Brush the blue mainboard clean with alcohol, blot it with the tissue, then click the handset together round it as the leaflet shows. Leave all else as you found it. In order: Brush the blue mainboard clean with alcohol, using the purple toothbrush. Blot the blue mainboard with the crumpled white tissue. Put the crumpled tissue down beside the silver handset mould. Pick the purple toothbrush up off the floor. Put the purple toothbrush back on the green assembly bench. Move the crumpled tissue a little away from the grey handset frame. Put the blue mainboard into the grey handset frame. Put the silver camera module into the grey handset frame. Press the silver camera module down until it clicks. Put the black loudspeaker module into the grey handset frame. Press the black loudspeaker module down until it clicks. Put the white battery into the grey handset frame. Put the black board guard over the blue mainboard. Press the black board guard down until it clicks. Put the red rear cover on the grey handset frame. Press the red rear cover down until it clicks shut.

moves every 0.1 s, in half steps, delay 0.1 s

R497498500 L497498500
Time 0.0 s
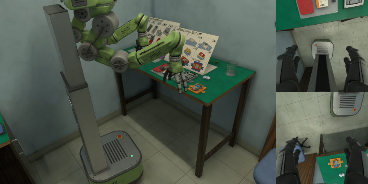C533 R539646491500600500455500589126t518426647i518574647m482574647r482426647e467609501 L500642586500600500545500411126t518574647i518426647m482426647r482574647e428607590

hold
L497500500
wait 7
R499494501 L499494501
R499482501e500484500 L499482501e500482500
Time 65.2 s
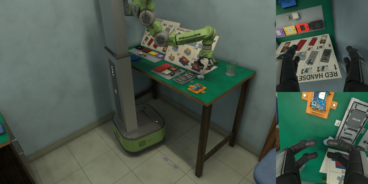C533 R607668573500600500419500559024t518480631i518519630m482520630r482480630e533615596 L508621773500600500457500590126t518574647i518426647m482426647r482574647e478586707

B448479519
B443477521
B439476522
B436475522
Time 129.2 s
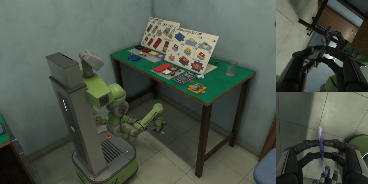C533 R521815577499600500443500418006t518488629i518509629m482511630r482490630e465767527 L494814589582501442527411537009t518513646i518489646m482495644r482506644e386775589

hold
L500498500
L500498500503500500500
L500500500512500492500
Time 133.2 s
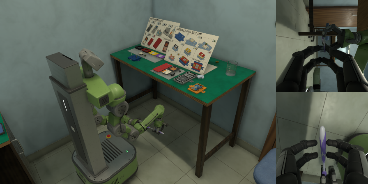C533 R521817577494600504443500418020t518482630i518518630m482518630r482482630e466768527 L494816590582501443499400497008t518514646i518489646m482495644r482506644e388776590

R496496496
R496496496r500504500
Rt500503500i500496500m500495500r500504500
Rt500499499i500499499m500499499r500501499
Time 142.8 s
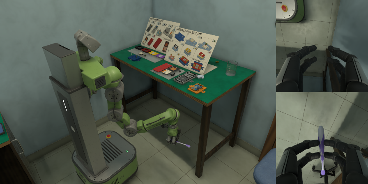C533 R544780511505600497550500587009t518488630i518512630m482512630r482488630e468743514 L397745677501600500433500575029t518523646i518477646m482478646r482523646e387711606

R500450500e500454500 L500452500e500452500
R499450499e500454500 L499452499e500452500
R499454499e500454500 L499454499e500456500
R499454499e500454500 L499454499e500456500
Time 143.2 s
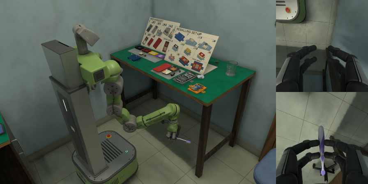C533 R544769511505600497550500587009t518488630i518512630m482512630r482488630e468733515 L396734677501600500433501575029t518523646i518477646m482478646r482523646e387701606

R500456500e500454500 L500456500e500456500
R500452500e500454500 L499454501e500454500
R499454501e500454500 L497454500e500456500
R500452500e500454500 L499452499e500454500
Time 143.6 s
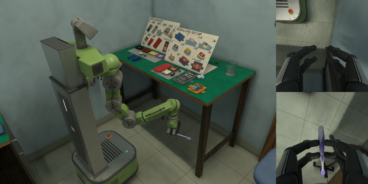C533 R544761511505600497550500587009t518488630i518512630m482512630r482488630e468723515 L397726677501600500434501575029t518523646i518477646m482478646r482523646e387691606

R499452499e500454500 L499452499e500454500
R499454499e500454500 L500454500e500454500
R499454499e500454500 L499454499e500454500
R500454500e500454500 L499454499e500454500
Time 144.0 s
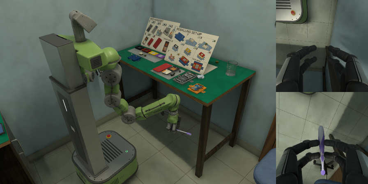C533 R544750511505600497550500587009t518488630i518512630m482512630r482488630e468713514 L397715677501600500433501575029t518523646i518477646m482478646r482523646e387682606

R500452500e503454500 L499452499e500454500
R499454499e500456500 L499454499e500456500
R499454499e500456500 L499454499e500456500
R499454499e500456500 L499456501e500456500
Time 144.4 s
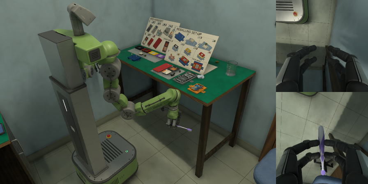C533 R544741511505600497550500587009t518488630i518512630m482512630r482488630e468704515 L397706677501600500433500575029t518523646i518477646m482478646r482523646e387672606

R499456501e500456500 L499456501e500456500
R500454500e500456500 L499456499e500456500
R499454499t500503499i500489492e500454500 L499454499e500456500
R499454499e500454500 L499454499e500456500
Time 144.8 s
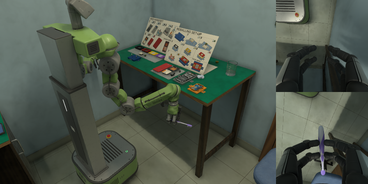C533 R544731512505600497550500587009t518488630i518512630m482512630r482488630e468695515 L397696677501600500433501575029t518523646i518477646m482478646r482523646e387663606

R497456500e500456500 L499454499e500456500
R500456500e500456500 L499456499e500458500
R499454499e503456500 L499454499e500456500
R499454499e501456499 L499456499e500456500
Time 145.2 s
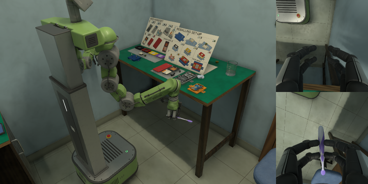C533 R544722511505600497550500587009t518487630i518512630m482512630r482488630e468685515 L397687677501600500433501575029t518523646i518477646m482478646r482523646e387654606

R499458499e500458500 L499460499e500460500
R499466499e500460500 L497466500e500466500
R500472500e497464500 L499472501e500472500
R499478501e500474500 L500478500e500478500
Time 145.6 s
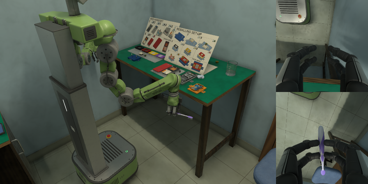C533 R544714511505600497550500587009t518487630i518512630m482512630r482488630e468677514 L396679677501600500434501575029t518523646i518477646m482478646r482523646e387645606

R497486500e500486500 L500486500e500486500
L499494499
L499496499
hold
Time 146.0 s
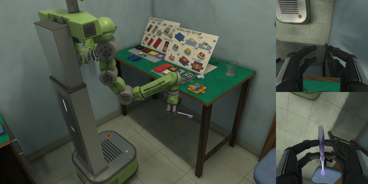C533 R544712511505600497550500587009t518487630i518512630m482512630r482488630e467673515 L397677677501600500433501575029t518523646i518477646m482478646r482523646e387642606

hold
hold
R500496500 L499496499
R500490500e503490500 L499490499e500492500
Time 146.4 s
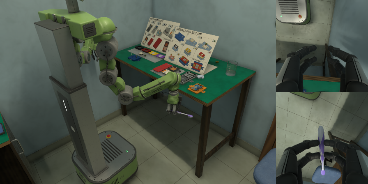C533 R544712511505600497550500587009t518487630i518512630m482512630r482488630e467673515 L397677677501600500433501575029t518523646i518477646m482478646r482523646e387642606

R499480499e501480499 L499480499e500482500
R499468499e500470500 L497468500e500472500
R499460499e503464500 L497460500e500462500
R499450499e503460500 L499450499e500454500
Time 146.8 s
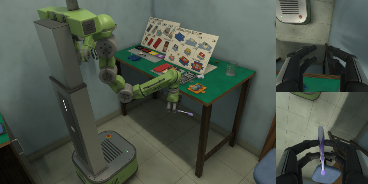C533 R544707512505600497550500587009t518487630i518512630m482512630r482488630e467669515 L397672677501600500434501575029t518523646i518477646m482478646r482523646e387638606

R499452499e503458500 L499452499e500454500
R499456499e503458500 L499458499e500458500
R499458499e500458500 L499460499e500460500
R500458500e500458500 L499458499e500458500
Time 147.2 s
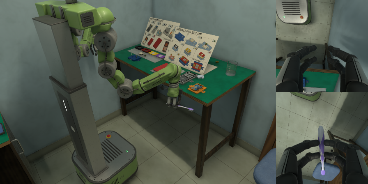C533 R544698511505600497550500587009t518487630i518512630m482512630r482488630e468661514 L397663677501600500433501575029t518523646i518477646m482478646r482523646e387629606

R500456500e500458500 L497456500e500458500
R497458500e500458500 L497458500e500460500
R499456499e500458500 L499458499e500458500
R499458499e500458500 L499458499e500458500
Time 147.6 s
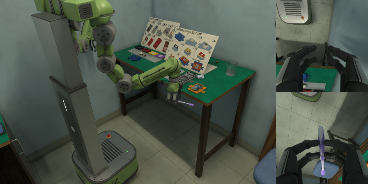C533 R544689512505600497550500587009t518487630i518512630m482512630r482488630e468652515 L396654677501600500433500575029t518523646i518477646m482478646r482523646e387620606

R499456499e503458500 L499456499e500458500
R497458500e500458500 L499458499e500460500
R499456499e500458500 L499456499e500458500
R499458499e500458500 L499458499e500458500
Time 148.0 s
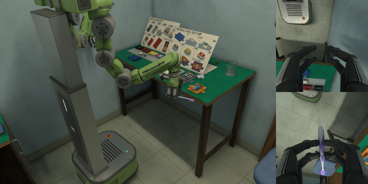C533 R544680512505600497550500587009t518487630i518512630m482512630r482488630e468643515 L397645677501600500433501575029t518523646i518477646m482478646r482523646e387612606

R499456499e503458500 L497458500e500458500
R499456499e503458500 L497458500e500458500
R500456500e503458500 L499456499e500458500
R499460499e500458500 L499458499e500460500
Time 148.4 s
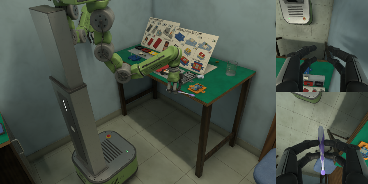C533 R544672511505600497550500587009t518487630i518512630m482512630r482488630e468635514 L396637677501600500434501575029t518523646i518477646m482478646r482523646e387603606

R497458500e500458500 L499458499e500460500
R497458500e500458500 L499460499e500460500
R499458499e500458500 L499458499e500460500
R499460499e500458500 L497458500e500460500
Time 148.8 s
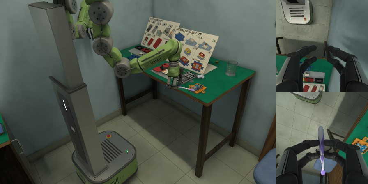C533 R544663512505600497550500587009t518487630i518512630m482512630r482488630e468626515 L397628677501600500433501575029t518523646i518477646m482478646r482523646e387594606

R499464499e500460500 L497464500e500464500
R497472500e499466501 L499474499e500472500
R497482500e500478500 L499484499e500484500
hold
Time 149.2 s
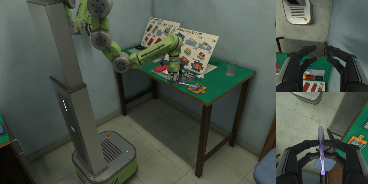C533 R544656512505600497550500587009t518487630i518512630m482512630r482488630e468618515 L397621677501600500433501575029t518523646i518477646m482478646r482523646e387587606

hold
hold
R499498499
hold
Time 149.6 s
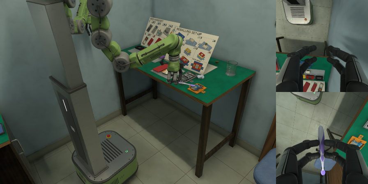C533 R544656512505600497550500587009t518487630i518512630m482512630r482488630e467617515 L397621677501600500434501575029t518523646i518477646m482478646r482523646e387586606

R497496503
R495492512
R490484528
R483474550
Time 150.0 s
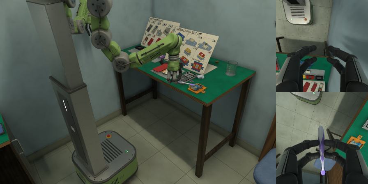C533 R543655513505600497550500587009t518487630i518512630m482512630r482488630e467617515 L397621677501600500433501575029t518523646i518477646m482478646r482523646e387586606

R479466570
R475458586
R472454598503500500500
R469452600
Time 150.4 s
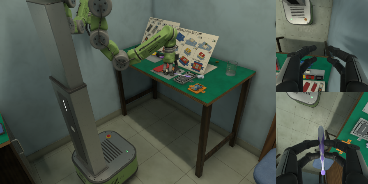C533 R539648529505600497550500587009t518487630i518512630m482512630r482488630e466615517 L397621677501600500433500575029t518523646i518477646m482478646r482523646e387586606

R469452600
R469452600
R469452600
R467454599
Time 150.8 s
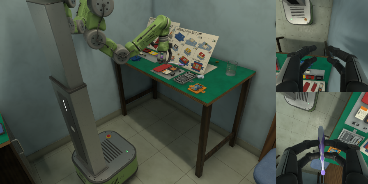C533 R533638550505600497550500587009t518487630i518512630m482512630r482488630e465607521 L397621677501600500433500575029t518523646i518477646m482478646r482523646e387586606

R465456599 L499498499
R462456598503498500500
R460456600
R459456598503500500500
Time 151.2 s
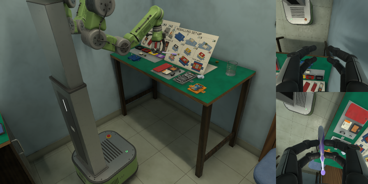C533 R525629571505600498549499587009t518487630i518512630m482512630r482488630e467597527 L397621677501600500433501575029t518523646i518477646m482478646r482523646e387586606

R459458598
R459458598
R459458598
R458456597e508452557
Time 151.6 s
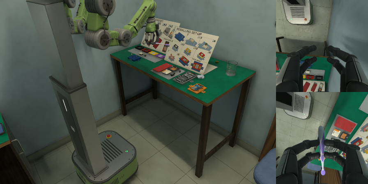C533 R517620593505600498550499587009t518487630i518512630m482512630r482488630e469588536 L396621677501600500433501575029t518523646i518477646m482478646r482523646e387586606

R459458593
R466464582
R472474565
R482478546
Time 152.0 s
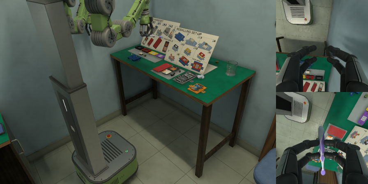C533 R509613610505600498550499587009t518487630i518512630m482512630r482488630e470579549 L396621677501600500433501575029t518523646i518477646m482478646r482523646e387586605

R489486526
hold
R499496499
hold
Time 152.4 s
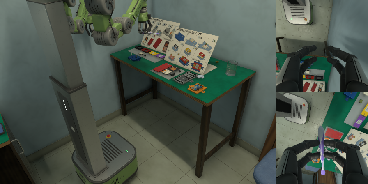C533 R507611617505600498549499587009t518487630i518512630m482512630r482488630e471577554 L396621677501600500433501575029t518523646i518477646m482478646r482523646e387586605

Re498484491
R500500497501500499500
hold
B502501499
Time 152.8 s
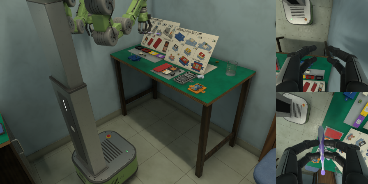C533 R507610617505600499549498587009t518487630i518512630m482512630r482488630e471577554 L396621677501600500433501575029t518523646i518477646m482478646r482523646e387586605

B507502498
B513504496
R503500500 B519507494
B524509492
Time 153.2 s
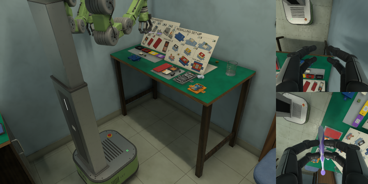C533 R508610618506600499550498587009t518487630i518512630m482512630r482488630e472577556 L398620679501600500434501575029t518523646i518477646m482478646r482523646e389586608

B530510490
B535512488
B540514487
B543515486
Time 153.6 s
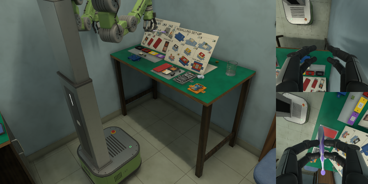C533 R517610626506600499552498585009t518487630i518512630m482512630r482488630e479577565 L408621690501600500436501577029t518523646i518477646m482478646r482523646e397586620

B548516485
B551517483
B554518482
B557519481
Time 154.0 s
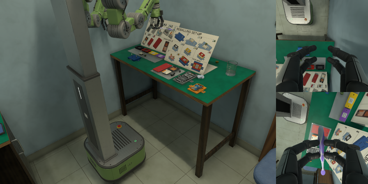C533 R533610641506600499557498582009t518487630i518512630m482512630r482488630e490577579 L428621710501600500440501580029t518523646i518477646m482478646r482523646e411586638

B559520480
B560520480
B561520480
B561520480
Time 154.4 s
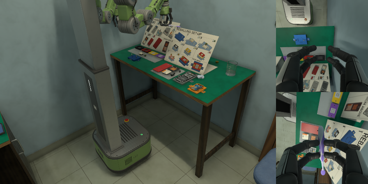C533 R552611656505600498561498579009t518487630i518512630m482512630r482488630e505577597 L451621732501600500445501583029t518523646i518477646m482478646r482523646e429586659

B561520480
B559520481
B558520481
B556519482
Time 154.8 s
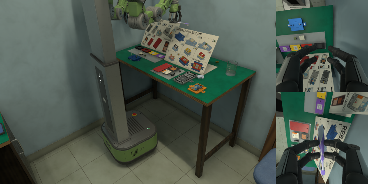C533 R572611670505600498566498575009t518487630i518512630m482512630r482488630e522577614 L475621751500600500450501586029t518523646i518477646m482478646r482523646e449586681

B553518482
B550517483
B546516485
B542514487
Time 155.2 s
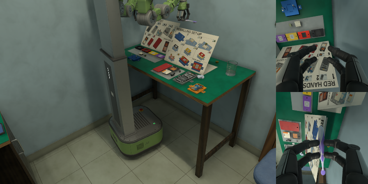C533 R590611682505600498569498572009t518487630i518512630m482512630r482488630e537577628 L498621768500600499454501589029t518523646i518477646m482478646r482523646e468586699

B537512488
B533511489
B527510491
B522508492
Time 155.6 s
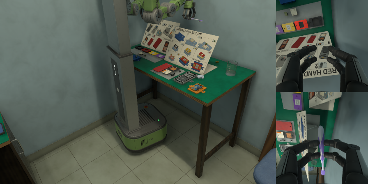C533 R601611689505600497572498570009t518487630i518512630m482512630r482488630e549577638 L512621777500600499457501590029t518523646i518477646m482478646r482523646e483586711

B516505494
B511503497
hold
hold
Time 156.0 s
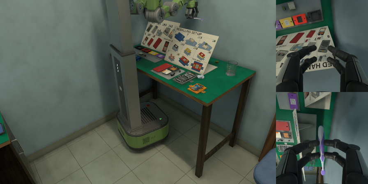C533 R608611692505600497573498569009t518487630i518512630m482512630r482488630e554577642 L520621782500600499458501591029t518523646i518477646m482478646r482523646e489586716

hold
hold
hold
hold
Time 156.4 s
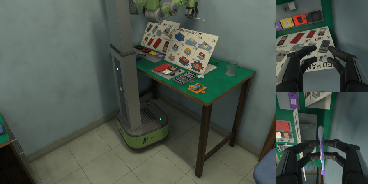C533 R607610692505600498573498569009t518487630i518512630m482512630r482488630e554577642 L519621782501600500458501591029t518523646i518477646m482478646r482523646e490586716

hold
hold
hold
hold
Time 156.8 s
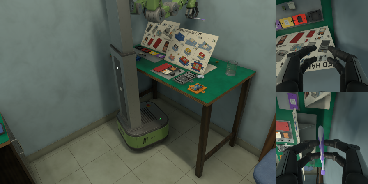C533 R608611692505600497573498569009t518487630i518512630m482512630r482488630e555577642 L520621782500600499458501591029t518523646i518477646m482478646r482523646e490586717

B498499500
B492498500
B487497500
B489498500
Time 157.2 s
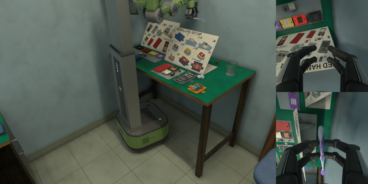C533 R607611691505600497573498569009t518487630i518512630m482512630r482488630e554577641 L519621781500600499458501591029t518523646i518477646m482478646r482523646e489586716

hold
hold
hold
R511512506
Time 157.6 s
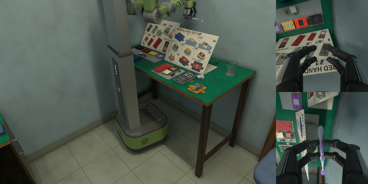C533 R603610689505600498573498569009t518487630i518512630m482512630r482488630e551577640 L516620779501600500458501591029t518523646i518477646m482478646r482523646e486586714

R511518506499500501500
R514528506497500503500e513506512
R515540508497500503500e518504514
R516554509497500503500e516510512
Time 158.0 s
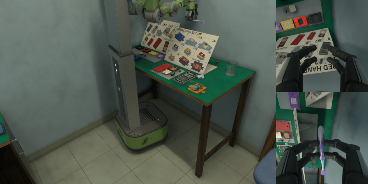C533 R607614691504600496573500569009t518487630i518512630m482512630r482488630e553578641 L517621780500600499458501591029t518523646i518477646m482478646r482523646e487586714

R516566509e515522511 L497498497e501498501
R511574506500500503500e507516505 Le501500501
R503580503499500501500
R499580501
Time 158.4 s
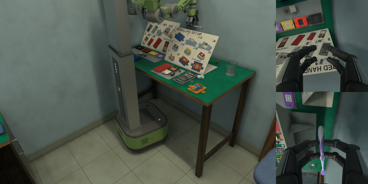C533 R610629693501600494573504568009t518487630i518512630m482512630r482488630e556581643 L516621780501600500458501591029t518523646i518477646m482478646r482523646e486586714

R497582500500500500500
R497580500500500500500
R497580500499500501500
R497578500499500501500
